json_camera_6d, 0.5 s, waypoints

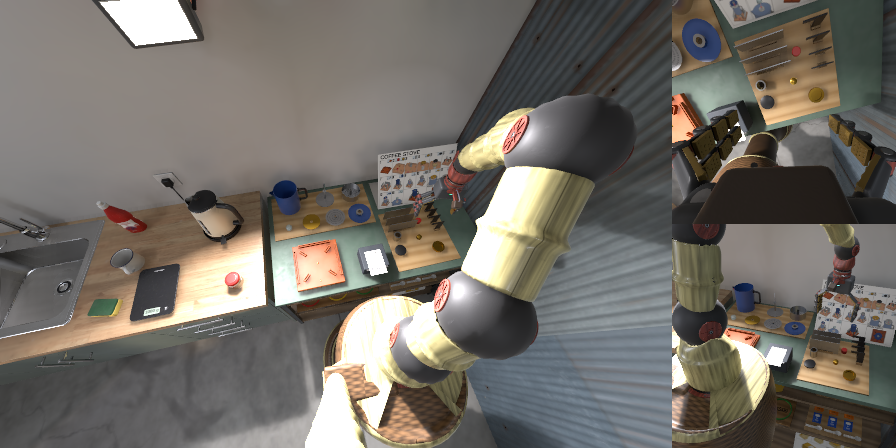R 390 -46 895, 0 51 86, 100 2 -1, 132. Base. Camera 1896, 0 -50 -87
{"arm": {"position": [0.390, -0.046, 0.895], "rotation": [0.023, -0.862, 0.506, 1.000, 0.021, -0.009], "gripper": 0.132}, "base": [0.000, 0.000, 0.000]}

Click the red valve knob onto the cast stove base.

{"arm": {"position": [0.404, -0.052, 0.954], "rotation": [0.371, -0.803, 0.466, 0.928, 0.323, -0.183], "gripper": 0.077}, "base": [0.000, 0.000, 0.000]}
